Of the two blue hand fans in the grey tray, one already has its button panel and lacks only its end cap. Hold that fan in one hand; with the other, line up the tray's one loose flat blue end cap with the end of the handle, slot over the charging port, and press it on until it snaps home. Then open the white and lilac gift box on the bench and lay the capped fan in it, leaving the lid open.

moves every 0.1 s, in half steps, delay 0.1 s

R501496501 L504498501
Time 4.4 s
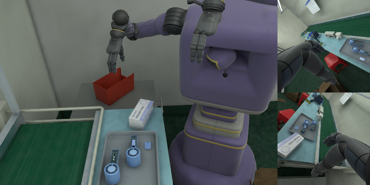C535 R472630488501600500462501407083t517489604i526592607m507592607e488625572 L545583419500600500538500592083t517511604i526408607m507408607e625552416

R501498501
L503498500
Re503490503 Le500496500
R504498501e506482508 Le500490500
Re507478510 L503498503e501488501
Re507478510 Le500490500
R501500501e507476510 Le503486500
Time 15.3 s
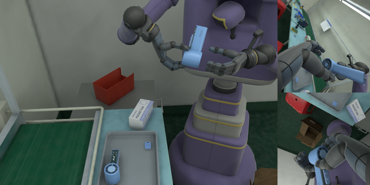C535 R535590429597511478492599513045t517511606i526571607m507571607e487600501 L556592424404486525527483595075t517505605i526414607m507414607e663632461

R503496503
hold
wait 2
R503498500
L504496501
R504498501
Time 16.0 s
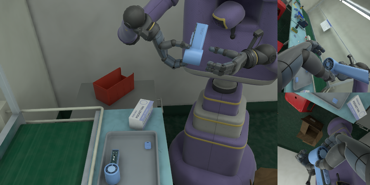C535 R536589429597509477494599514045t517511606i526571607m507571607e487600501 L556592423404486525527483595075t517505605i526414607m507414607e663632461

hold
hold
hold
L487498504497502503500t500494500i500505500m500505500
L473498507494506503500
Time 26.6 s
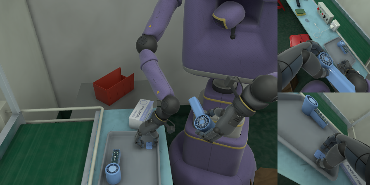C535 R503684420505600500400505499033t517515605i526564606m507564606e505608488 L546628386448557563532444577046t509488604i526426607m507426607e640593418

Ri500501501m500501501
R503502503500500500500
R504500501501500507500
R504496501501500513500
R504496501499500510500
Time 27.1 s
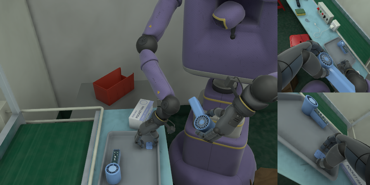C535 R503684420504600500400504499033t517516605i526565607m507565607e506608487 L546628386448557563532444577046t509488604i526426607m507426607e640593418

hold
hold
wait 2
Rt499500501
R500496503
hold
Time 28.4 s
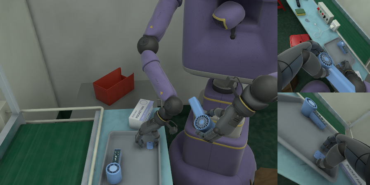C535 R503684420499600500400499500034t516515605i526565607m507565607e506608487 L546628385448557563532444577046t509488605i526427607m507427607e640593418

Ri500494499m500494499
Rt500504500i500494499m500494499
Rt500504500i500494500m500494500
Rt500504500
Rt500499500i500495500m500495500
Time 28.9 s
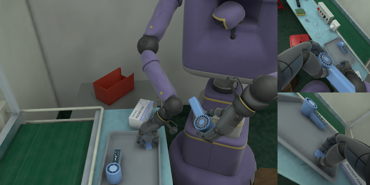C535 R503684420499600500400499500018t516522606i526555607m507555607e506608487 L546628385448557563532444577046t509488605i526427607m507427607e640593418

Rt501504499i500498499m500499499
Rt501506498i500497498m500499499
Rt501509498i500496498m500498499
Rt500508499i500495499
Rt500507499i500495499m500498500 Lt504471493m501512498
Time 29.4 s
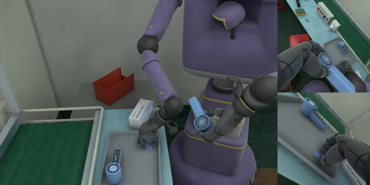C535 R503684420499600500400499500010t517526605i526552606m507552606e506608487 L546628385448557563532444577046t509488605i526427607m507427607e640593418

Rt500508498i500495498
Ri500494498m500498499
Rt501509497m500497499
Rt501510497i500493497
Rt501511497i500492497
Rt501512496m500496498
Rt501513495i500491496
Rt501514495i500490496
hold
R501496501t501516495i500489495m500495498 L504498501503498503500
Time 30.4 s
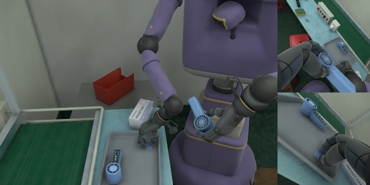C535 R503684420499600500400499500010t517526605i526552606m507552606e506608487 L546628385448557563532444577046t509488605i526427607m507427607e640593418

R501492501 L508502497507494504500
R501480501 L517508491511488506500
R500464500 L523512486516484510500
R500444500499500499500e469478503 L527514484520480511500
R501422499496498496500e458470506 L527516484521478510500
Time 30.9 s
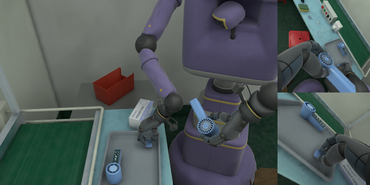C535 R503679420500600500400500499009t517527605i526552606m507552606e504607488 L549630383439548563528439574046t509488605i526427607m507427607e643596418

R503406497494498494500e458466509 L524516487520480511500
R508400494491498492500e462466507 L523516489520480511500
R516398487490496487500e467466504 L521516490520480511500
R523398483487496484500e472468503 L516516493520478511500
R525396480484494484500e477470500 L511516497520478511500
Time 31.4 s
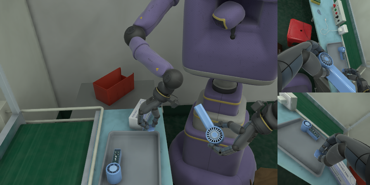C535 R506654418508599492400508496009t517527605i526552606m507552606e493599490 L554635379423529557521428566046t509488605i526427607m507427607e649602421

R527398479483494483500e480470497 L510516501520480511500
R525398477484494482500 L508514503520480511500
R525398477484494482500 L507516504520480511500
R530402476482494482500 L506516503520480511500
R537410472480494480500 L504514504520480511500
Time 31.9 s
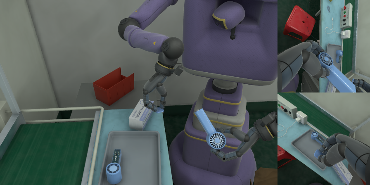C535 R513626411525595479403523488009t517527605i526552606m507552606e487591490 L556639378411511545518419555046t509488605i526427607m507427607e653609425

R544426467480492477500 L504512504518482510500
R551446466479492476500e508492486 L504508504514486508500
R555468465479492479500 L503504503508490506500
R558484462480492480500
R554504466484494484500
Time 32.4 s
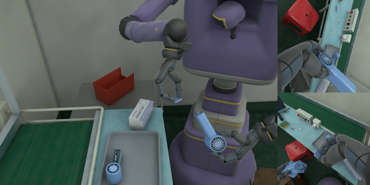C535 R527612402545582465411538475009t517527605i526552606m507552606e489588487 L557642378406499533517413547046t510488605i526427607m507427607e654613430

R545520472490498490500
R532526479494500494500
R523524486
R513516493
hold
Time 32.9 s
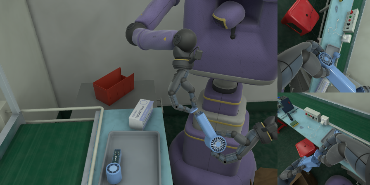C535 R536617395551576460414542471009t517527605i526552606m507552606e495593483 L557642378406499533517413547046t510488605i526427607m507427607e654613430

hold
hold
R506498506499500501500
R509500508496500501500
R513502510493500501500
R514502511492500500500
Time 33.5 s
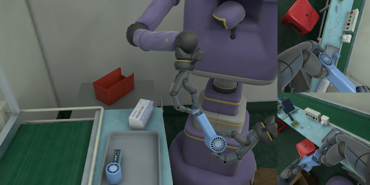C535 R537618395550576458414541470009t517527605i526552606m507552606e496594484 L557642378406499533517413547046t510488605i526427607m507427607e654613430

R513504507494502500500
R508504503
R506504500
hold
hold
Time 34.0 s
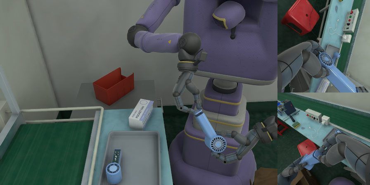C535 R540619396550574456413540470009t517527605i526552606m507552606e497596485 L557642378406499533517413547046t510488605i526427607m507427607e654613430

hold
R501498501
R504498499
R506500497
R506502497499498501500e500496494
R506506497
R506508497
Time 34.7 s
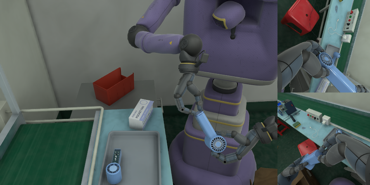C535 R540620395550574456414539469009t517527605i526552606m507552606e497596484 L557642378406499533517413547046t510488605i526427607m507427607e655613430

R510512496
R514516494
R516518493
R516520493
R517522491
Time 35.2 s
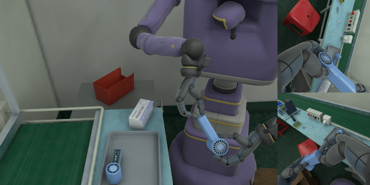C535 R542623393550574455413539469009t517526605i526551606m507551606e499597483 L558644377405501533516413547046t510485604i526424606m507424606e655613429

R520524491 Lt502475493i501526495m501516498
R520524494 Lt508478495i500529494m500519498
R520522494
hold
hold
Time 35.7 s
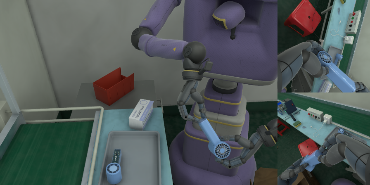C535 R543625391549574455413539469009t517526605i526551605m507551605e501598482 L560645377405502532514413548046t511482604i526421606m507421606e656614430

R514512503
R510506507
R504498510
R500492511 L480478511
R496488513
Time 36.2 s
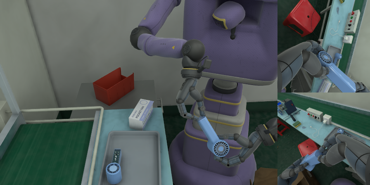C535 R542623393550574455413539469009t517526605i526551605m507551605e500598483 L558644377406501533516413548046t511484604i526423607m507423607e656614430

R496486513 Lt507476494i500527494
R496486513 Li500525495m500515498
R497488511
R499492507500500500500 Lt506473494i500522495m500512498
hold
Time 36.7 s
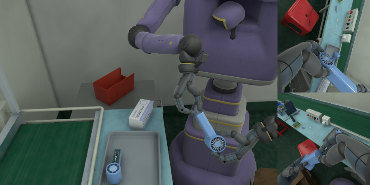C535 R540620395550574455413540469009t517527605i526552606m507552606e497597484 L556642378406499534517414547046t512488605i526427607m507427607e655613430

hold
Rt501513495i500492496m500497498
Rt500503498i500501499m500504500
Rt499491500i500511500m500512500
Rt499485501i500515501m500515501
Rm500513501 Lt503470492
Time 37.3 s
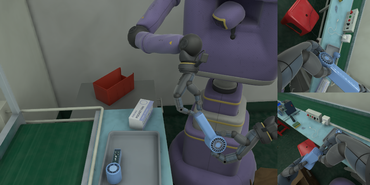C535 R540620395550574455413540469019t517524605i526559606m507559606e497597484 L557642378406499533517413547046t515488605i526427607m507427607e655613430

Rm500506501
Rm500502500 Lt501470492
Lt500472493
hold
hold
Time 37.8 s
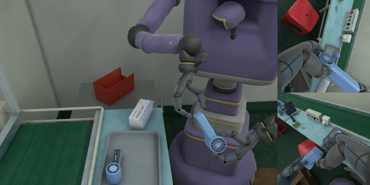C535 R540620395550574455413539469038t516514605i526567607m507567607e497597484 L556642378406499533517413547045t514488605i526427607m507427607e655613430

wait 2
Lt500473493
Re516520501
Re528538506
Re535542507 Lt501471493m501511498
Re537538506
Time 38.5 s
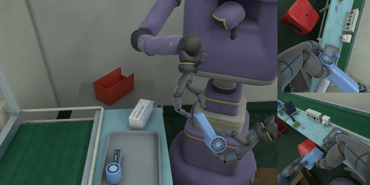C535 R540620395550574456414540469038t516514605i526567607m507567607e500601485 L556642378406499533517413547045t513488605i526427607m507427607e655613430

R499498501e540538506
R497496503e535532504 Lt500472493m501511498
R492484511e514516506
R484476521500502506500
R479488538503504517500
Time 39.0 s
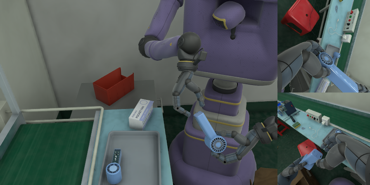C535 R539618397550574456414540469038t516514605i526567607m507567607e508609487 L557642378406499533517413547045t512488605i526427607m507427607e654613430

R480506551506506525500
R485524555509508531500
R490532552510508535500 L501496504503500500500
R492538551510508538500 L496494510510498499500
R493540550509508537500e496504510 L489490520517496497500
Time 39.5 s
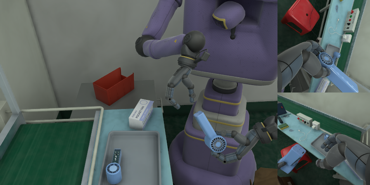C535 R534624409525587458404516477038t516514605i526567607m507567607e504610491 L556642379406499533517412545045t512488605i526427607m507427607e655613430

R493540552510510535500 L482486530524494496500
R493536550509508534500e511518514 L480486534530492496500e487502504
R496532541506506531500e551556537 L480486531530494496500e486502506
R496530538507506527500e572572549 L483486528524494496500
R493530541507508527500e565558548 L483486525524494496500
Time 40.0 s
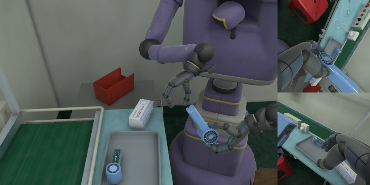C535 R531634422494593464402488484038t516514605i526567607m507567607e508617497 L551640385404495527511404524045t512488605i526427607m507427607e653614430

R492532542507508533500e550542544 L482486530530494496500
R492538548509508537500e544534544 L477484534533492496500
R492540551509508537500e535528544 L477482537534492494500t501473494m501511498
R492540551509508537500e530522541 L477482537534492494500
R490540550509508537500e527518538 L477484537534492494500
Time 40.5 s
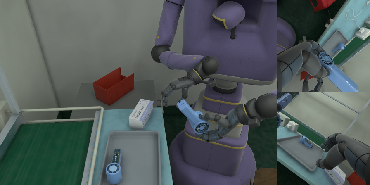C535 R527645434464589473409460490038t516514605i526567607m507567607e522629510 L546636393402493518506400496045t512488605i526427607m507427607e650614431

R492542548509508537500e528516537 L477482537534492494500t501471493m501511498
R493542550509508537500e533516538 L477482537534492494500
R489544551509508537500e535516541 L475482537533492496500
R482550552507508535500e537512542 L477482537534492494500
R476558552507508533500e537510540 L477482537535492496500
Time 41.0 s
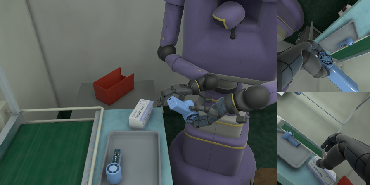C535 R523657447434573484427432492038t516514605i526567607m507567607e530633521 L539632403401494509503406465046t512488605i526427607m507427607e646614432

R470560547507506527500e527506530 L477482537535492496500
R465560538506504517500 L477486534533492496500
R469546526501502507500 L482486527525494497500
R476530516 L487490521518496496500
R487514507500500500500 L494492511510498499500
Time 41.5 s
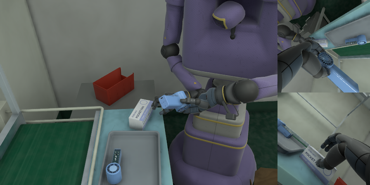C535 R515671457421561490439421492038t516514605i526567607m507567607e535635529 L533629411400497500502420440046t512488605i526427607m507427607e641615435

hold
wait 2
Lt500472493i501521495m501511498
R499496501t500505500i500495500m500495500
R487498504
R477502509t500505500i500495500m500495500
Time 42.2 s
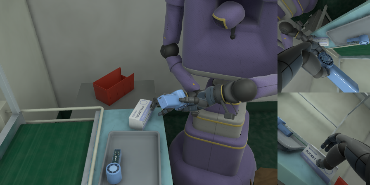C535 R513672457421561490439421492036t517515605i526566607m507566607e534635529 L532629411400497500502422438046t511488605i526427607m507427607e640615435

R473504510t500504500i500495500m500495500
R475502509500502500500i500495500m500495500 L501496504
R484500507t500503500i500495500m500495500
Rt500503500i500495500m500495500 L501498501
Rt500504500i500495500m500495500
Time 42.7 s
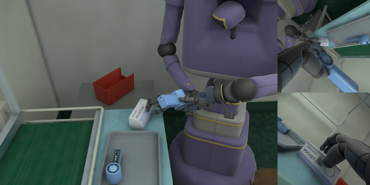C535 R507674459421561491439421493022t517521605i526558607m507558607e531634531 L532629412400497500502422438046t511488605i526427607m507427607e640615435

Rt500504500i500495500m500495500
Rt500504500i500495500m500495500
Rt500504500i500495500m500495500
Rt500504500i500495500m500499500
Rt500504500i500500499m500501500
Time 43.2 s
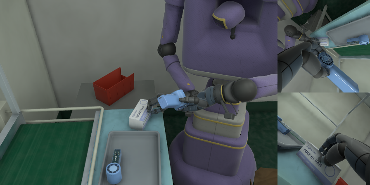C535 R507673459421561491439421493009t517526605i526551607m507551607e531634531 L532629411400497500502422438046t511488605i526427607m507427607e640615435

Rt500504500
Rt500504500
Rt500504500
R501496501499500499500t500504500
R501492501496500493500t500504500
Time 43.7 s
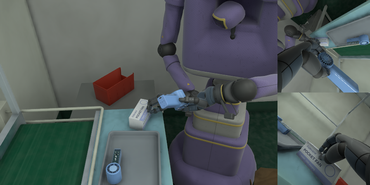C535 R507674459421561491439421493004t517532606i526552607m507552607e531634531 L532629411400497500502422438046t511488605i526427607m507427607e640615435

R499486501494500486500t500502499i500498499m500499499e500500520
R496478501491500477500t500505498i500494498m500496499e504500533
R493472504487500470500t500506497i500493498m500496499
R492472506486500469500t499500501i500497501m500497501
R492472506486502469500i500498501m500498501
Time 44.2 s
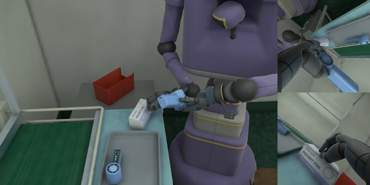C535 R507670459433573486427432498000t517538604i526548605m507548605e531634537 L532629411400497500502422438046t511488605i526427607m507427607e640615435

R490472504487502467500t500499501i500497501m500497501
R492476506489500469500t500502499i500498499m500499499
R493480504490500476500t501507498i500495498m500498499
R494486503493500484500t501505498i500497498
R499492501496500493500t500503499i500498499m500499500
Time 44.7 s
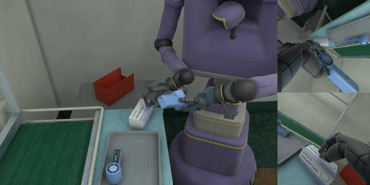C535 R505665460455587477411455504000t517537605i526546606m507546606e527633544 L532629411400497500502422438046t511488605i526427607m507427607e640615435

R500496503
R500498503500500500500
hold
R503498500501500501500t500502499
R507502499504500507500t500496500i500504500m500504500
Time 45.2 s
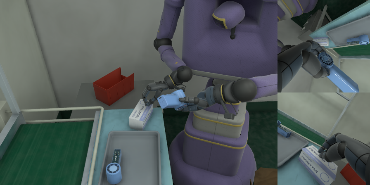C535 R504664460459588476409458505000t517537605i526546606m507546606e527632545 L532629411400497500502422438046t511488605i526427607m507427607e640615435

R511508497506500514500t500486501i500512500m500511500
R518514496509500523500t500482501i500514500m500514500
R523518494511500531500t500484500i500514500m500513500
R520520494513498533500i500508500m500508500
R516522496513498533500e510506465
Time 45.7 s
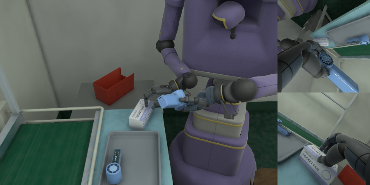C535 R507667459445581482417444502023t517521606i526560606m507560606e530634541 L532629411400497500502422438046t511488605i526427607m507427607e640615435

R510524499513500533500t500498500
R504524499511500531500
R503518500510500524500
R501512501507500516500
R501506504503500508500
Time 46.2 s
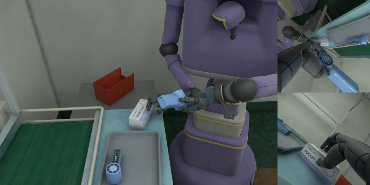C535 R509673458424564490436423494032t517516605i526564606m507564606e534635532 L532629411400497500502422438046t511488605i526427607m507427607e640615435

R501500501
hold
hold
R493498504t500505500i500495500m500495500
R486498509 Lt499472493i501521496m501511499
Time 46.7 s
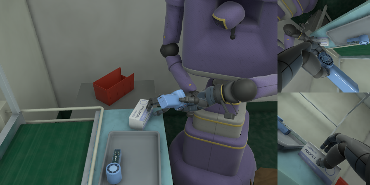C535 R509674458421561491439421493032t517516605i526564606m507564606e534635531 L532629411400497500502422438046t511488605i526427607m507427607e640615435

Rt500505500i500495500m500495500
R497496503t500504500i500495500m500495500
Rt500504500i500495500m500495500 Lt501471493i501521495m501512498
Rt500504500i500495500m500495500
Rt500504500i500495500m500495500
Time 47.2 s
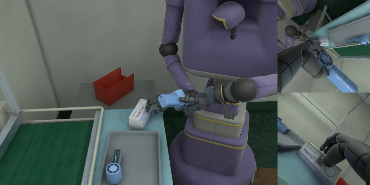C535 R507674459421561491439421493017t517523606i526556606m507556606e533635532 L532629411400497500502422438046t510488605i526427607m507427607e640615435

Rt500504500i500495500m500495500
Rt500504500i500501500m500499500
Rt500504500i500501500m500501500
Rt500505500
Rt500505500
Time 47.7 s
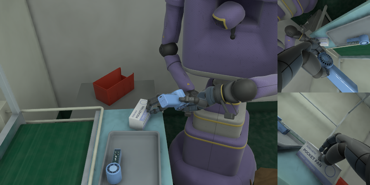C535 R507674459421561491439421493008t517529606i526553607m507553607e533635532 L532629411400497500502422438046t510488605i526427607m507427607e640615435

Rt500505500
Rt500505500
R499494501499500493500t500502499i500497499m500498499
R499488501494500486500t500504498i500495498m500497499
R497480503490500479500
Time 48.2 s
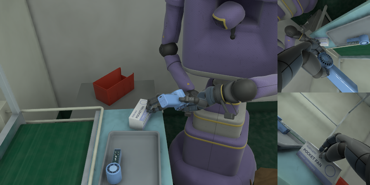C535 R507674459423563490438422493002t517535606i526553607m507553607e533635533 L532629411400497500502422438046t510488605i526427607m507427607e640615435

R496474504489500472500t500505498i500495498m500497499 Lt502472493m501512498
R493472504487500467500i500496499m500498500
R492472506487500467500t500503499
R490474504486502469500
R490476504486502469500t500502499i500497499
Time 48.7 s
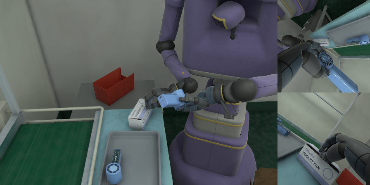C535 R506668460442579483420441500000t517538604i526549606m507549606e529634541 L532629411400497500502422438046t510488605i526427607m507427607e640615435

R493480504489500475500t500498502i500497501m500497501e483492517
R494484503493500482500
R497492503i500496500m500496500
Rt500502499i500499499m500500499 Lt503472493m501512498
Rt500507497i500497498m500499499
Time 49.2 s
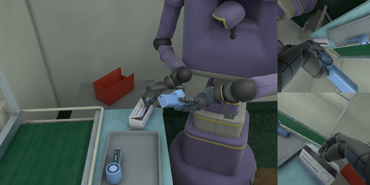C535 R504665460459588476409459505000t517536606i526546607m507546607e526632545 L532629411400497500502422438046t510488605i526427607m507427607e640615435

Rt500502499i500500499m500501500
Rt500502499i500498499m500499500
Rm500499500
Rt500499500i500500499m500501500
Rt500494500i500505500m500505500
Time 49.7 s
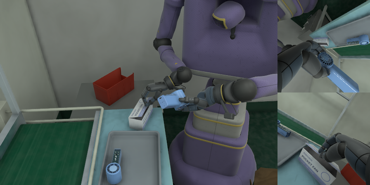C535 R504665460458588476409458505000t517537605i526546606m507546606e526632545 L532629411400497500502422438045t511488605i526427607m507427607e640615435

Rt500490500i500507500m500508500
Rt500491501i500507501
hold
hold
R504498499501502507500
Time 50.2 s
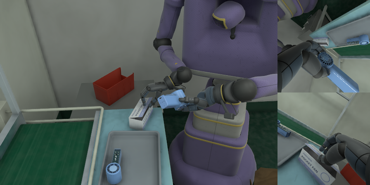C535 R504665460458588476409458505012t517527606i526554606m507554606e526632545 L532629411400497500502422438045t511488605i526427607m507427607e640615435

R507502499503502517500
R511506497503504525500
R513506496503506534500
R501508499501508538500
R489508506497508537500
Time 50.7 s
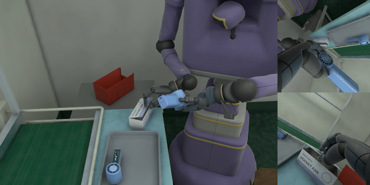C535 R505666459439577480421439507012t517526606i526555607m507555607e530634541 L532629411400497500502422438045t511488605i526427607m507427607e640615435

R484506510496506530500e518504487
R489504509497504523500e520504491
R494502506499502513500
hold
hold
